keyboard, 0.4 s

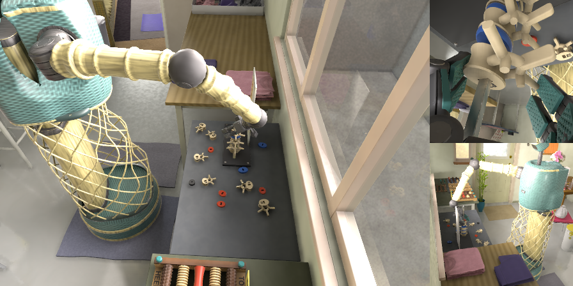R 91 981 1037, -43 76 48, -75 -1 -66, 81. Base. Camera 1171, 0 72 69, 100 0 0

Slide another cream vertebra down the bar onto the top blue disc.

> f15 x7
